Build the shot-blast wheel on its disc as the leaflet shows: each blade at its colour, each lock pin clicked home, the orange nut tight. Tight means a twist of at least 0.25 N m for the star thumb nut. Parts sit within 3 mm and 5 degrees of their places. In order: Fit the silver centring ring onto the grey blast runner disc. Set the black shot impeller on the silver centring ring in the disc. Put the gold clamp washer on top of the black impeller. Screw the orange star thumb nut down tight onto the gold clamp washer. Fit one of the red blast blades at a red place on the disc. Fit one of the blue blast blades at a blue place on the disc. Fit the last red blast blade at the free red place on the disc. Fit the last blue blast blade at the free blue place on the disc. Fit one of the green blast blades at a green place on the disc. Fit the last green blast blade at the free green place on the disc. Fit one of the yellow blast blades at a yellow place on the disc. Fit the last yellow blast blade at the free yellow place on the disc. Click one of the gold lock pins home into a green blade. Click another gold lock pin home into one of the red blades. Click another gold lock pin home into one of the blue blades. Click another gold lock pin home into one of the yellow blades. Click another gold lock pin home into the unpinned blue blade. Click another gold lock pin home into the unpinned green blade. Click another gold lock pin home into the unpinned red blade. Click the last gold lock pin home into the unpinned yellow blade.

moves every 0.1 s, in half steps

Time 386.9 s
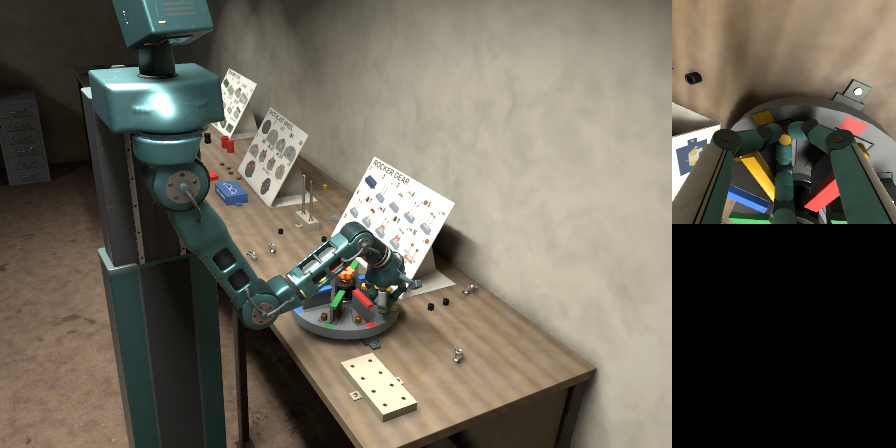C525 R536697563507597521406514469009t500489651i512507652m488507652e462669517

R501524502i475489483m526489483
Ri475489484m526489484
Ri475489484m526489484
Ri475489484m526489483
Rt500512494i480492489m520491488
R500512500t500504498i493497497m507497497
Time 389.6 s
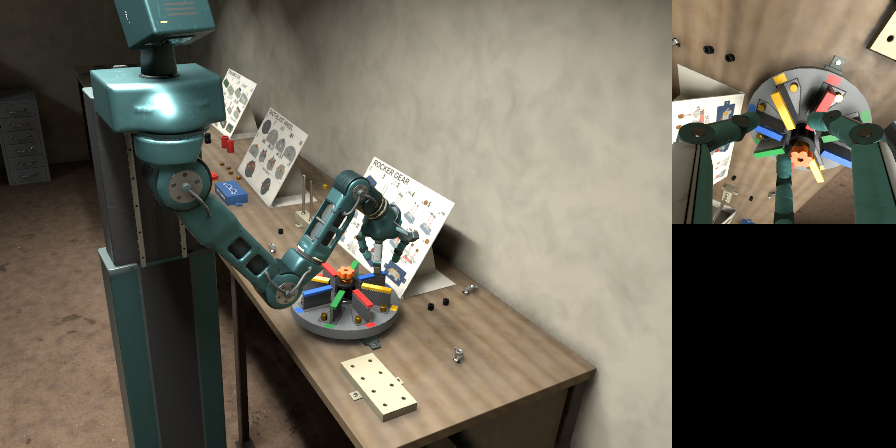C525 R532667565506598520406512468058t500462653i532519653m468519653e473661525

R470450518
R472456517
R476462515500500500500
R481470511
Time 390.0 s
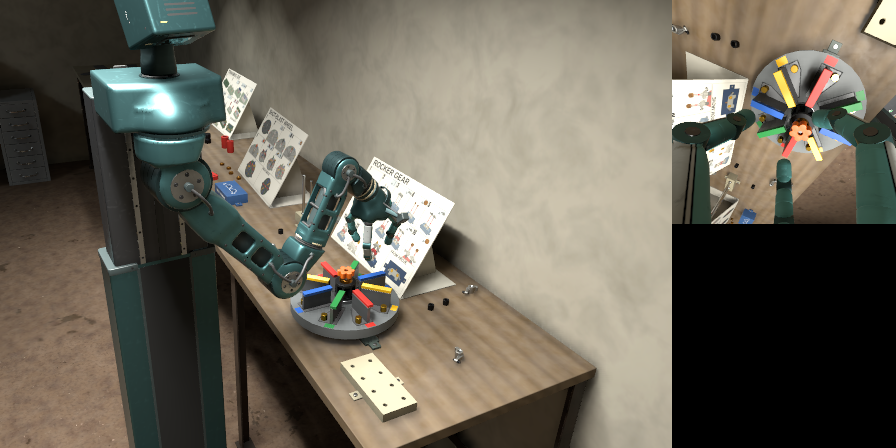C525 R525656569506598521406513469070t500456653i537521653m462522653e475658530

R486478507
R493488503
R498496501
hold
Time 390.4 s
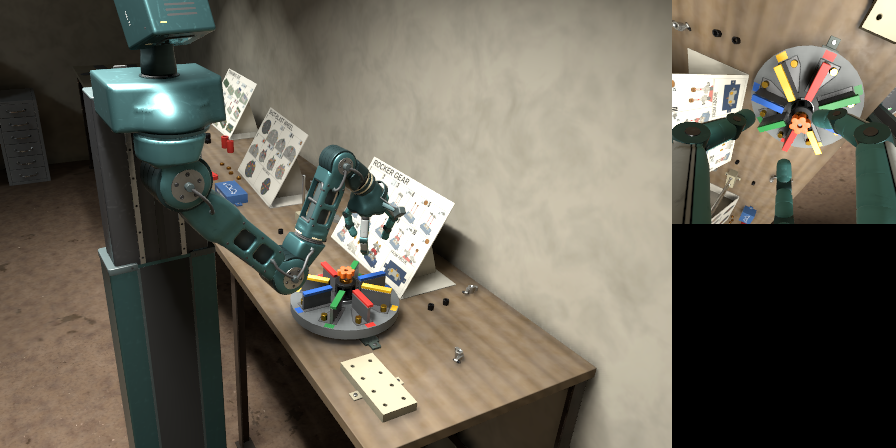C525 R524654570506598520406513469070t500456653i537521653m462522653e475656532

R500500500
hold
hold
hold
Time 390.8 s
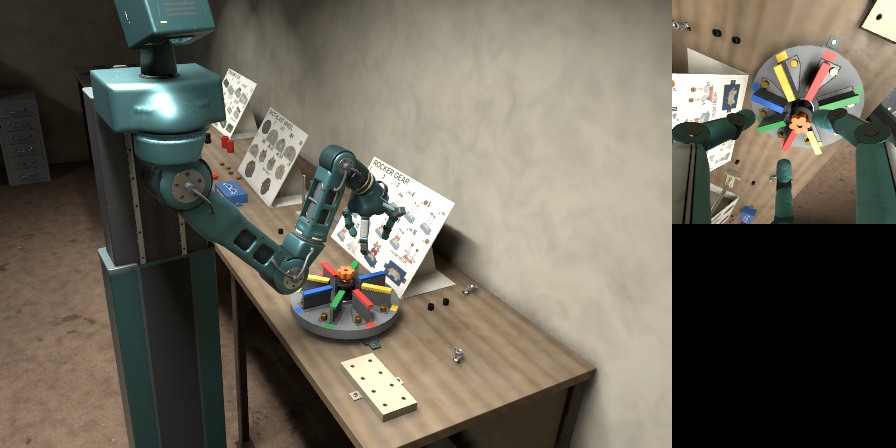C525 R524654570506598520406512468070t500456653i537521653m462522653e475656532

hold
hold
hold
hold
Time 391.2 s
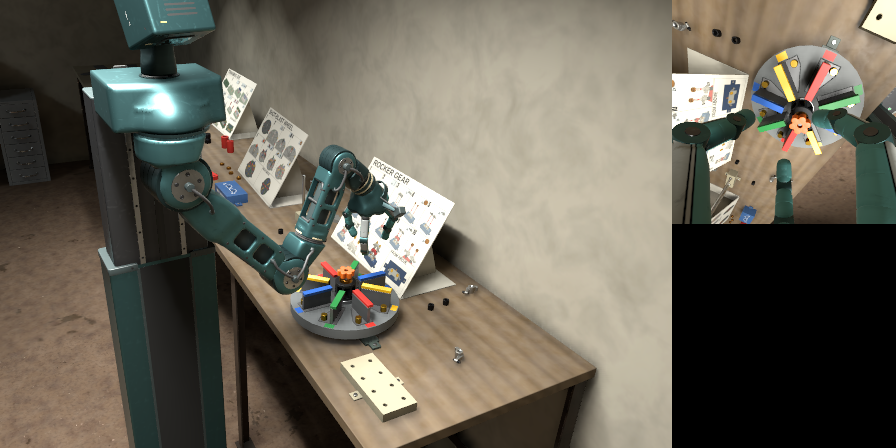C525 R524654570506598520406512468070t500456653i537521653m462522653e475656532

done
